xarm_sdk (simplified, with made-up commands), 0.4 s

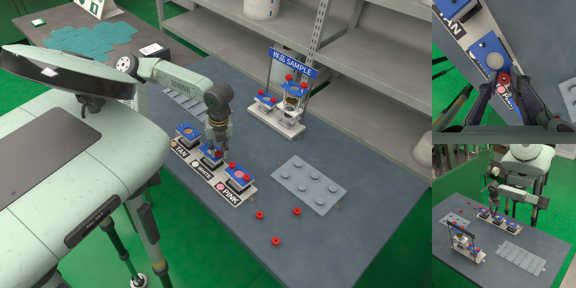R 469 -125 97, 0 0 -100, 73 -69 0, 24. Base. Camera -110 -538 899, 55 40 -73, 59 -81 0
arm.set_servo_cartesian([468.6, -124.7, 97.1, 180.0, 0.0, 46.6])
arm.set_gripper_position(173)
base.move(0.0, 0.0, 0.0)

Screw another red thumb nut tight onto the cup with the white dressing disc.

arm.set_servo_cartesian([468.8, -124.7, 97.3, 180.0, 0.1, 46.5])
arm.set_gripper_position(110)
